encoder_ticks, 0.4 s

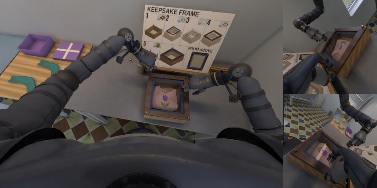R joints -6 45 0 117 82 -84 -60, 361 -257 919, 1 5 -100, 13 99 5, 37, tips 15 21 124, 24 73 125, 7 72 125, -10 40 66, -21 39 60. L joints 52 15 -59 77 84 -76 -73, 503 -38 926, 11 -12 -99, 47 88 -5, 7, tips 14 -35 124, 24 -55 125, 6 -58 125, -10 -43 56, -22 -42 51. Torso joints 779. Base. Head 0 66. Camera 110 0 1467, 41 0 -91, 0 -100 0
1985,2566,2052,3384,2981,1094,1361,37,15,21,124,24,73,125,7,72,125,-10,40,66,-21,39,60,2637,2219,1377,2930,3007,1185,1212,7,14,-35,124,24,-55,125,6,-58,125,-10,-43,56,-22,-42,51,779,0,0,2048,2047,2798

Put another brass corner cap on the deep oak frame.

1985,2566,2052,3384,2981,1094,1361,37,15,21,124,24,73,125,7,73,125,-10,40,65,-21,39,59,2639,2191,1370,2894,2999,1195,1202,0,15,-48,119,22,-48,123,5,-52,122,-10,-43,56,-21,-42,51,779,0,0,2048,2048,2798
